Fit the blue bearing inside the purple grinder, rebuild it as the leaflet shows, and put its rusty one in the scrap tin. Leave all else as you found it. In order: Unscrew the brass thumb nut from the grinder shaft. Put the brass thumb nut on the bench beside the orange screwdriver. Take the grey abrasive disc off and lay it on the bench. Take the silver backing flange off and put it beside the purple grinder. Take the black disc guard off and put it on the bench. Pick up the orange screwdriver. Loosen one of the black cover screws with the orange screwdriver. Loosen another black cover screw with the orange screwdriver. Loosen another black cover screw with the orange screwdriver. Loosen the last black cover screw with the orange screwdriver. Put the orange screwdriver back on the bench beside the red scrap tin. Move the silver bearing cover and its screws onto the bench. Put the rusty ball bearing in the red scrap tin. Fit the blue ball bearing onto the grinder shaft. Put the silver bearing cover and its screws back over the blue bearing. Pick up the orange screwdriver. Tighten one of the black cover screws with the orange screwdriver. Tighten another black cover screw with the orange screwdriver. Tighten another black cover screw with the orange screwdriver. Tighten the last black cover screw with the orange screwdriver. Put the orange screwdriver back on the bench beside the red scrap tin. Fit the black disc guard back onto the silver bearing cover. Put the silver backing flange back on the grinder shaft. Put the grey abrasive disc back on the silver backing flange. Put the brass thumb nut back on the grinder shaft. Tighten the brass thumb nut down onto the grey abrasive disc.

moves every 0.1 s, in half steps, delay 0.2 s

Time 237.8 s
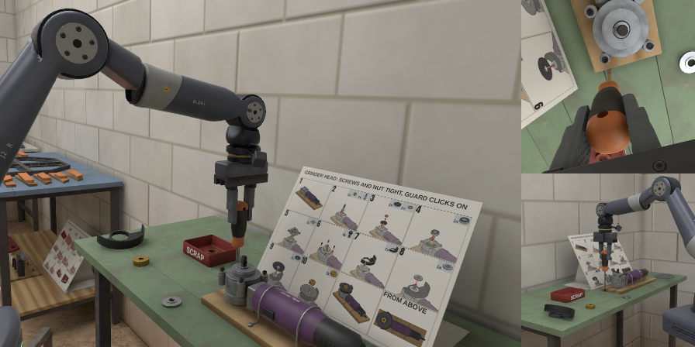C510 R492563454500600500426500432031e427483405

R494490501
R491472506
R491446504500496498500
R495432497500492500500
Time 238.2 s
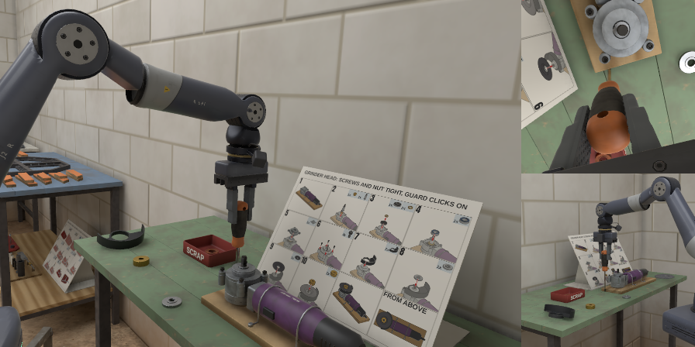C510 R492562454501600499426500433031e426483406

R498418484500486500500
R504408470500480500500
R506408452500472500500
R508422435500466502500
